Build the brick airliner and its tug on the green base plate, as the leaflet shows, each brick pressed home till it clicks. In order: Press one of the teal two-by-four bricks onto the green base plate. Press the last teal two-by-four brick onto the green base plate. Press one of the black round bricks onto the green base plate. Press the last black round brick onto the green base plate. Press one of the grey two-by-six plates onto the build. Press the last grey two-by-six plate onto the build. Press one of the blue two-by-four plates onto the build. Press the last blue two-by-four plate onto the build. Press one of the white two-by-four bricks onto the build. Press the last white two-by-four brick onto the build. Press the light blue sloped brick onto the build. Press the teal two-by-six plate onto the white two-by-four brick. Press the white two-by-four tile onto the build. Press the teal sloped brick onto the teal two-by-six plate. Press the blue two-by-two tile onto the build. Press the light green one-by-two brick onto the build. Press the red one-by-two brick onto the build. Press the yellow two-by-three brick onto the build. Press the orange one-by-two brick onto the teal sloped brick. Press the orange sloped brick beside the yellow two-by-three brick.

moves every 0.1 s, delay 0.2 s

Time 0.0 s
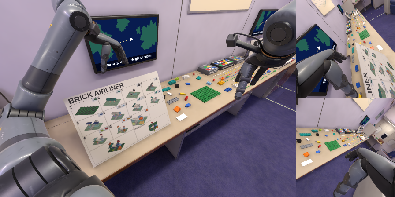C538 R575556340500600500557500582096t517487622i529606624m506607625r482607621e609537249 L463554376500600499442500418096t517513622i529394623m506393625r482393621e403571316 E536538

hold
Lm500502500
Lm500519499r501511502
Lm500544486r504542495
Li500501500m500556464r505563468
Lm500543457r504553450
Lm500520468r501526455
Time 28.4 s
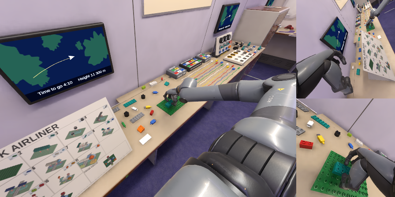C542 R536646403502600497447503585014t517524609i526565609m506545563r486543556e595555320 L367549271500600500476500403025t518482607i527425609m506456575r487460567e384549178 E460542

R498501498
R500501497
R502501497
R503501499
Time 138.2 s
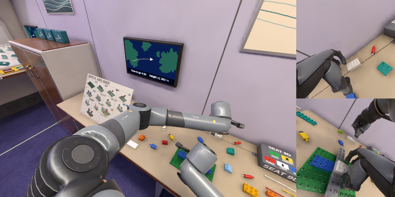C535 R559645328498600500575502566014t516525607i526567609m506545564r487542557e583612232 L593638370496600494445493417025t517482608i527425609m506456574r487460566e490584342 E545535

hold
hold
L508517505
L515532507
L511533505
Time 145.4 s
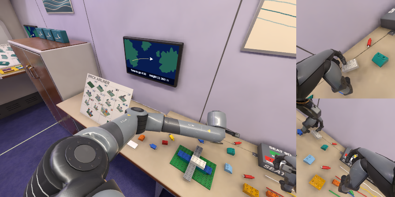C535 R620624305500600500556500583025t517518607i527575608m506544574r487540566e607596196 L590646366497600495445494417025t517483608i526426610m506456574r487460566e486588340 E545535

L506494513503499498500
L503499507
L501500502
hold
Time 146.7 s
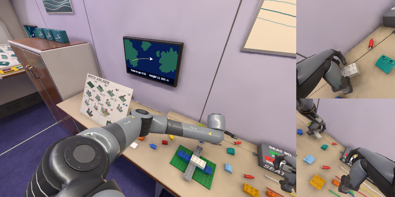C535 R620624305500600500556500583025t517518607i527575608m506544574r487540566e607596196 L594653370500600500442500419022t517480608i526427609m506456574r487460566e491590338 E545535

L499500500i499506500
L499500500t500501500i500501500
Lt501495498i500506497m500500499r500500499
Lt501487496i499511494m500500497r500500497
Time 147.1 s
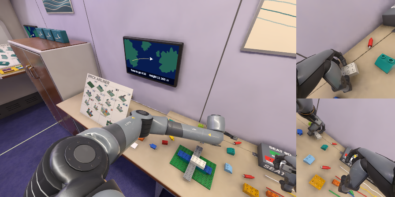C535 R620624306500600500556500583025t517518607i527575608m506544574r487540566e607596196 L594654370500600500442500419016t517478608i526433610m506456574r487460566e491590338 E545535

Lt502482494i499516491
Lm500500497r500500497
Lt503481493i499518490m500500497r500500497
Lm500500497
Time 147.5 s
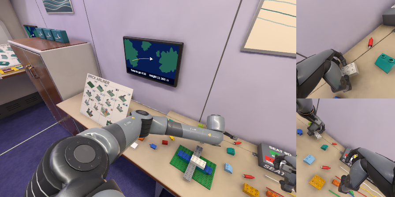C535 R620624306500600500556500583025t517518607i527575608m506544574r487540566e607596196 L594654370500600500442500419015t517476607i526434609m506456572r487460564e491590338 E545535

Lm500500497r500500497
Lm500500497r500500497
L500499500
L500498500m500500497r500499498
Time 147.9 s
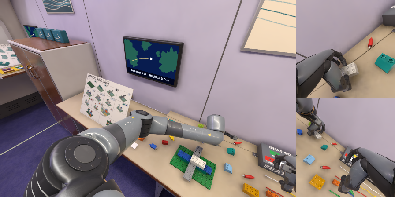C535 R620624306500600500556500583025t517518607i527575608m506544574r487540566e607596196 L594654370500600500442500419014t517476608i526434609m506456569r487460561e491590338 E545535

L500497500
L500497500
L500495500m500499498r500499499
L500488500
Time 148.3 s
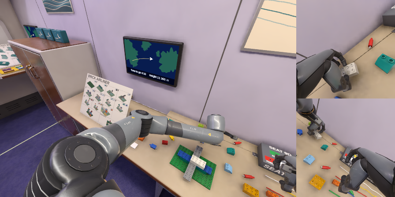C535 R620624305500600500556500583025t517518607i527575608m506544574r487540566e607596196 L594653370500600500442500419014t517476608i526434609m506456565r487459558e490590338 E545535

L497481498
L482477489500499500500
L467476480499497500500e465494513
L457481474498496501500e459496511
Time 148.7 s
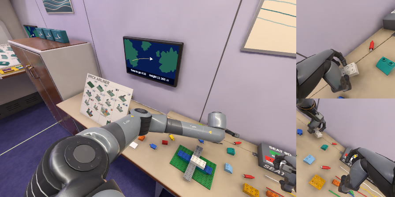C535 R620624305500600500556500583025t517518607i527575608m506544574r487540566e607596196 L594648370500600500442500419015t517476608i526434609m506455564r487458557e489589339 E545535

L453487471498495501500e458498507
L452491470498494501500e459499504
L452493470498494501500e460499501
L451493470498494501500e461497499
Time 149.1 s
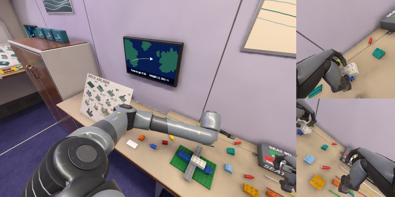C535 R620624306500600500556500583025t517518607i527575608m506544574r487540566e607596196 L577640359500600499447499415015t517476608i526434609m506455563r487458557e473587344 E545535

L451493470498494501500e462495498
L454495472498495501500e465494497
L459498475498496501500e469493496
L472503482
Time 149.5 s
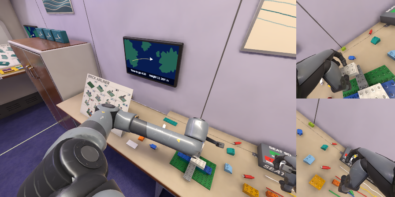C535 R620625306500600500556500583025t517518607i527575608m506544574r487540566e607596196 L557636346500600497454497411015t517476608i526434609m506455563r487458557e455586343 E545535

L486508491
L495507497
hold
L500500499500500501500
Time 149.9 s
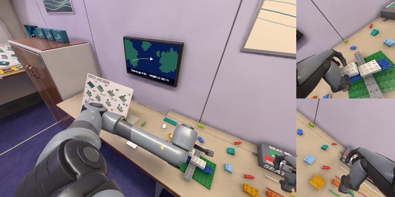C535 R620624306500600500556500583025t517518607i527575608m506544574r487540566e607596196 L544637338500600495458496410015t517476608i526434609m506455563r487458557e445584342 E545535

hold
L500500500
L500501501
L499505501500497501500
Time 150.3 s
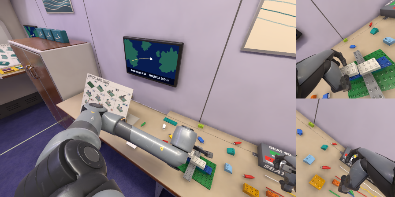C535 R620624306500600500556500583025t517518607i527575608m506544574r487540566e607596196 L544637338499600495458495410015t517476608i526434609m506455563r487458557e445585341 E545535

L498510501501495502500
L499513500
L500514500501499500500
L500511500
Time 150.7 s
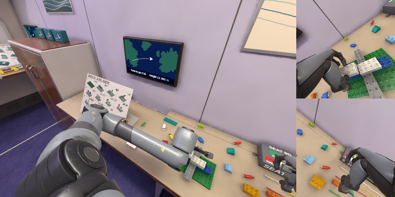C535 R620624306500600500556500583025t517518607i527575608m506544574r487540566e607596196 L543640338498600495461495408015t517476608i526434609m506455563r487458557e446586341 E545535

L500507499
L500504500
L499501501
L499501499
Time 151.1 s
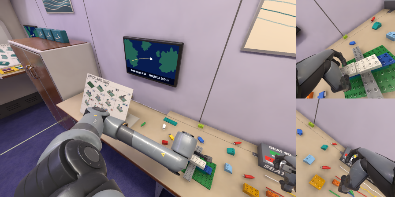C535 R620624305500600500556500583025t517518607i527575608m506544574r487540566e607596196 L543644338498600496462496408015t516476608i526434609m506455563r487458557e446588340 E545535

L500501498
L501502498
L502502499
L501502501
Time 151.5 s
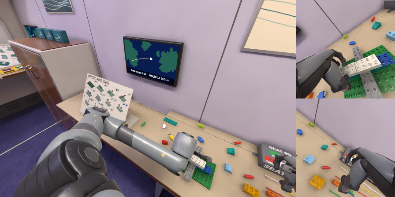C535 R620624306500600500556500583025t517518607i527575608m506544574r487540566e607596196 L543644338498600496462496408015t516476608i526434609m506455563r487458557e446589340 E545535

L500502502
L499504502
L499507500
L499510500
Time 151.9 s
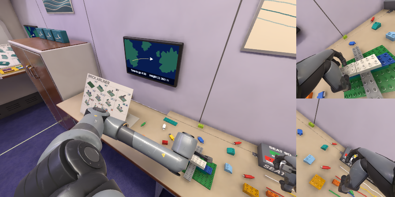C535 R620624306500600500556500583025t517518607i527575608m506544574r487540566e607596196 L544645338498600496462496408015t516476608i526434609m506455563r487458557e447589340 E545535

L499514500
L499516500
L499515500
L499515501
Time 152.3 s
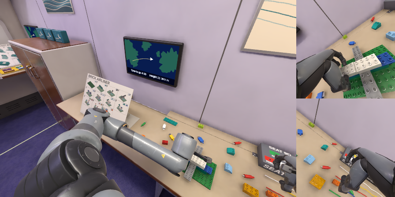C535 R620624306500600500556500583025t517518607i527575608m506544574r487540566e607596197 L544646339499600497462497408015t516475607i526434609m506455563r487458557e447590340 E545535

hold
hold
hold
R494505508500501500500 L498508501t503487496i499515494r500499499
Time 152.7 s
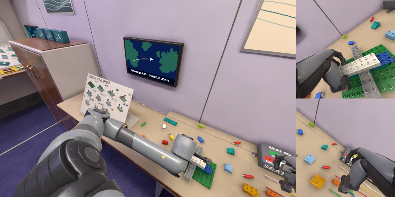C535 R621624306500600500556500583025t517518607i527575608m506544574r487540566e607596197 L544647339499600497461497408015t515475607i526433608m506455563r487458557e447590340 E545535

R485511516500502500500 L498504501t501495499i500505499r500500499
R474519525500505500500 L498502501t500501500i500499500r500501500
R464523531500507500500 L498500501t500502500r500501501
R461525533500507500500e485514536 L499500501t500503500i500498500
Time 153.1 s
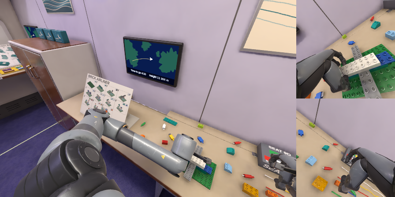C535 R617626308500600500557500582025t517518607i527575608m506544574r487540566e606598199 L544646339498600497462497408014t515475607i526433608m506455563r486457556e446590340 E545535

R464524531500506500500e484511534 L500498501t500503500i500498500
R475520522500504499500e487508523 L503489503t500506500i500494500m500500502r500500501
R486515511 L504481508t501505500m500501505r500501505
R494508504 L498482524t502503500m500502507r500502506e492481506
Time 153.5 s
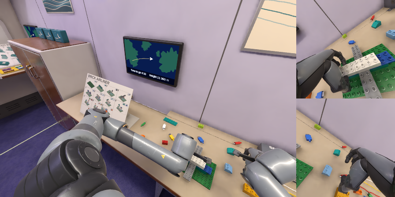C535 R602637321500600500565500576025t517518607i527575608m506544574r487540566e600604213 L543646338498600496462496408018t515478607i526431608m506455563r487458557e447590339 E545535

L490486541501500499500i500498501m500501508r500501506e482474505
L487494553502500498500t501500501m500500506r500500505e480476502
L489502558502500498500m500499504e484483500
L491504559503500498500e490486500
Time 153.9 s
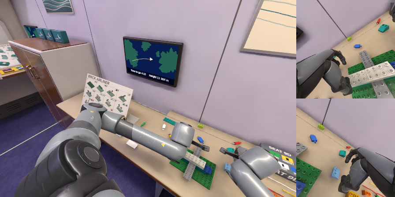C535 R597641325500600500566500575025t517518607i527575608m506544574r487540566e597606217 L542639349498600497462497408025t516483607i526426609m506457570r487460563e443582342 E545535

L491505559t501500500m500500501r500500501
L491505558503500498500m500500501
L491505558503500498500
L491505556503500498500
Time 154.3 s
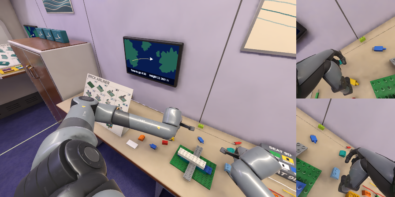C535 R597641325500600500566500575025t517518607i527575608m506544574r487540566e597606217 L538641374500600500462500408025t517483608i527425609m506456574r487459566e438576342 E545535

L492505551
L495504537
L497502523
L499501511
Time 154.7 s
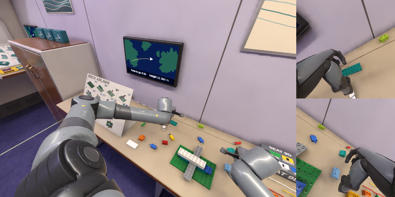C535 R598641325501600500566500575025t517518607i527575608m506544574r487540566e597606217 L534643399503600503462504408025t517483608i527425609m506456575r487460567e440576342 E545535

hold
L500500499501500500500
hold
hold
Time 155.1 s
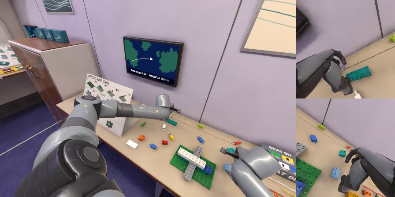C535 R598641325500600500566500575025t517518607i527575608m506544574r487540566e597606217 L533644405503600504462504408025t517483608i527425609m506456575r487460567e441576343 E545535

R496512501
R493525501
R495527501
R498522500t500502500i500498500
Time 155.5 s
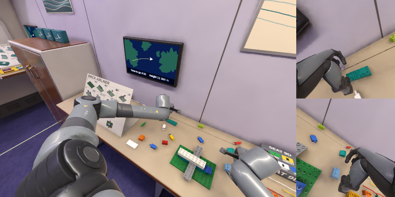C535 R597643325500600500566500575025t517518607i527575608m506544574r487540566e597606217 L533644405503600504462505408025t517483608i527425609m506456575r487460567e441577343 E545535

R499516499t500505500i500496500
R500510500i500496500
R500504500i500496500
Rt500502500i500496500
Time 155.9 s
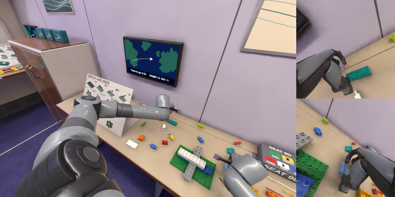C535 R596653325500600500566500575023t517519607i526573608m506544574r487540566e594609216 L533644405503600504462505408025t517483608i527425609m506456575r487460567e441577343 E545535

R500500500t500502500i500496500
Rt500502500i500496500
Rt500501500i500498500
Rt501508498i500492497m500500498r500500498
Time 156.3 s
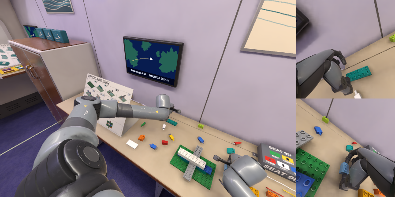C535 R596654325500600500566500575016t517523607i526568609m506544574r487540566e594610216 L533644405503600504462505408025t517483608i527425609m506456575r487460567e441577343 E545535

Rt501514495i499486493m500500497r500500497
Rt502517494i499485492
Rt502518494i499483492m500500497r500500497
Rm500500497r500500497
R500499500m500500497
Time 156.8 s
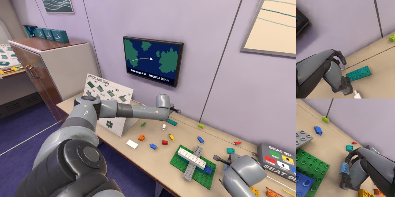C535 R596654325500600500566500575014t517525607i526567608m506544572r487540564e594610216 L533644405503600504462505408025t517483608i527425609m506456575r487460567e441577343 E545535

R500493500t503518493i499482491m500500497r500500497
R498485499500501500500
R487475498500503500500m500500497r500501497e502497503
R473470496500505500500e499499507
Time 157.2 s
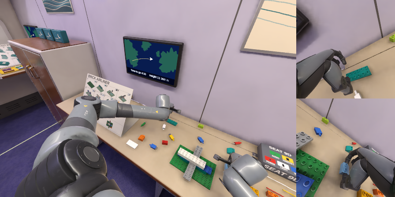C535 R595652325500600500566500575014t516525608i526567609m506544568r487540560e594609216 L533644405503600504462505408025t517483608i527425609m506456575r487460567e441577343 E545535

R461473495500506500500m500500497r500501498
R455479494500508501500
R455484494500508501500
R459490494500505500500m500501499r500501499
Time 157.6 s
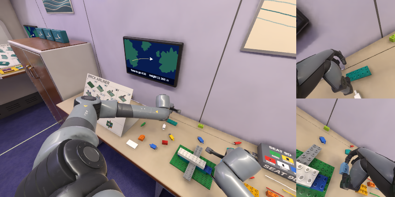C535 R583640323500600501572500569014t516525608i526567609m506544565r487541558e593609219 L533644405503600504462505408025t517483608i527425609m506456575r487460567e441577343 E545535

R473498496500503500500
R487505498
R496505499
hold
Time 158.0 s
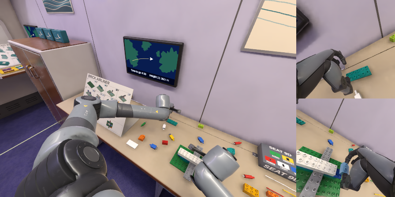C535 R568637321500600501577500564014t516525608i526567609m506545564r486542557e586613224 L533644405503600504462505408025t517483608i527425609m506456575r487460567e441577343 E545535

hold
hold
R501504501500499499500
R501509501
R501512501
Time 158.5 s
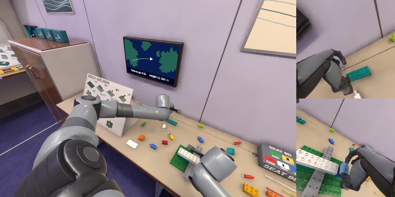C535 R568638321500600501577500564014t516525608i526567609m506545563r486542557e585614224 L533644405503600504462505408025t517483608i527425609m506456575r487460567e441577343 E545535

R500513500e501500497
R500511500
R500507500
R500503499
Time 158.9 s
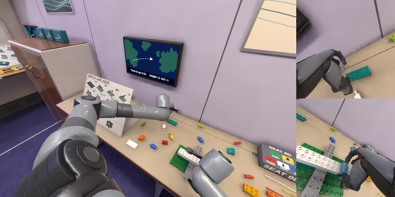C535 R568643321501600501577499564014t516525608i526567609m506545563r486542556e585614223 L533644405503600504462505408025t517483608i527425609m506456575r487460567e441577343 E545535

R501501499
R501501501
R500501502
R498501501
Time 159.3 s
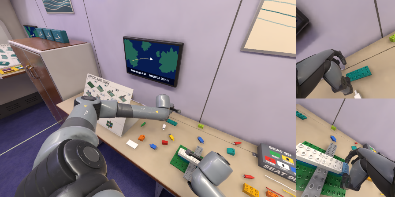C535 R568645321500600501576499564014t516525607i526567609m506545563r486542556e586614222 L533644405503600504462505408025t517483608i527425609m506456575r487460567e441577343 E545535

R497501500
R498501498
R500501497
R501503499t505517494i499482490
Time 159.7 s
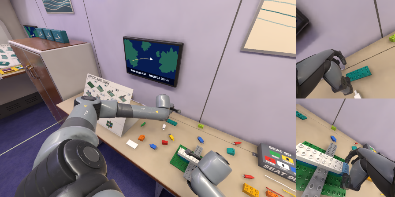C535 R568645321501600501577499564014t516525607i526567609m506545563r486542556e585614223 L533644405503600504462505408025t517483608i527425609m506456575r487460567e441577343 E545535

R501505501
R501508501
R501510501
R501511500
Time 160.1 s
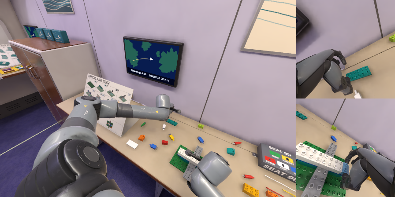C535 R568645321501600501577499564014t516525607i526567609m506545563r486542556e585614223 L533644405503600504462505408025t517483608i527425609m506456575r487460567e441577343 E545535

R501512500
Rt503518494i499482491
hold
hold
